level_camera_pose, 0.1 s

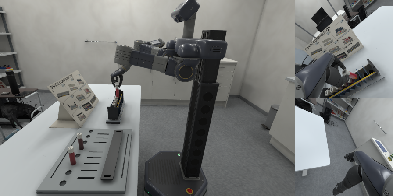R 30 284 1627, 0 100 0, -78 0 63, 96, tips 15 -12 123, 21 106 124, 4 106 125, -13 107 122, -28 104 102. L -210 357 1082, 0 100 1, 100 0 3, 9, tips 15 -30 124, 15 -62 125, 6 -45 63, -10 -42 56, -22 -42 51. Base. Camera 550, 1 38 92, 100 -4 0
R508571657500600500422500563096t500500500i500500500m500500500r500500500l500500500 L448589520500600501600500503009t500500500i500500500m500500500r500500500l500500500 B500500500

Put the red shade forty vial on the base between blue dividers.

L448591520500600501600500503000t501490497i501509498l501501500
